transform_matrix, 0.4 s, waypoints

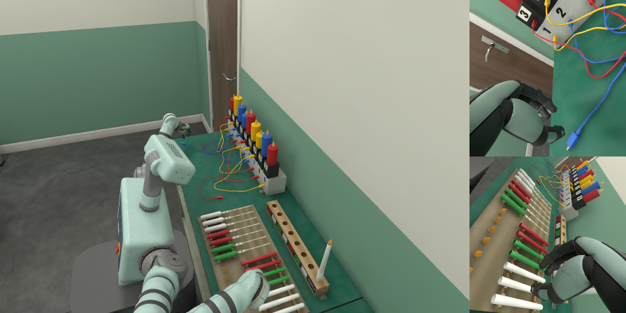R 380 -332 177, 17 -9 -98, 43 90 0, 21, tips 13 22 104, 20 56 105, 6 56 105. L 352 774 79, -3 22 -97, -83 -55 -10, 20, tips 13 -23 104, 20 -56 106, 5 -56 105. Base. Camera 150 -776 1076, 25 76 -60, 95 -32 0
right matrix: -0.887 0.428 0.174 0.380 0.419 0.904 -0.086 -0.332 -0.194 -0.003 -0.981 0.177; gripper: 0.021; thumb: 0.013 0.022 0.104; index: 0.020 0.056 0.105; middle: 0.006 0.056 0.105
left matrix: 0.562 -0.827 -0.026 0.352 -0.803 -0.553 0.222 0.774 -0.198 -0.103 -0.975 0.079; gripper: 0.020; thumb: 0.013 -0.023 0.104; index: 0.020 -0.056 0.106; middle: 0.005 -0.056 0.105
base: 0.000 0.000 0.000

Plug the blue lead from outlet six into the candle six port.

right matrix: -0.887 0.428 0.176 0.380 0.419 0.904 -0.088 -0.333 -0.197 -0.004 -0.980 0.177; gripper: 0.022; thumb: 0.014 0.021 0.104; index: 0.020 0.057 0.105
left matrix: 0.636 -0.771 -0.043 0.341 -0.747 -0.629 0.214 0.792 -0.192 -0.104 -0.976 0.059; gripper: 0.021; thumb: 0.014 -0.023 0.105; index: 0.021 -0.056 0.106; middle: 0.005 -0.055 0.105
